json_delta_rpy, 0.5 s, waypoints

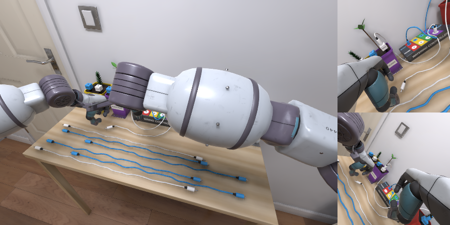R 735 179 218, 26 0 -97, 87 43 23, 13, tips 24 35 134, 26 82 136, 9 54 93. L 782 402 71, 1 0 -100, -100 4 -1, 10, tips 24 -37 133, 26 -80 135, 9 -54 93. Base. Camera 334 -27 578, 74 18 -65, 25 -97 2

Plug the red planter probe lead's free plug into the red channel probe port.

{"right": {"position": {"x": -9.3, "y": -32.1, "z": 21.0}, "rotation": {"roll": -2.8, "pitch": -2.2, "yaw": 6.4}, "thumb": {"thumb_x": 0.0, "thumb_y": -0.1, "thumb_z": 0.0}, "index": {"index_x": 0.3, "index_y": 0.4, "index_z": 0.1}, "middle": {"middle_x": 0.0, "middle_y": 0.0, "middle_z": 0.1}}, "left": {"position": {"x": 2.2, "y": -8.2, "z": -32.1}, "rotation": {"roll": 0.0, "pitch": 0.4, "yaw": 2.1}, "thumb": {"thumb_x": 0.0, "thumb_y": -0.1, "thumb_z": 0.0}, "index": {"index_x": 0.6, "index_y": -0.1, "index_z": -0.3}, "middle": {"middle_x": 0.0, "middle_y": 0.7, "middle_z": 0.0}}}
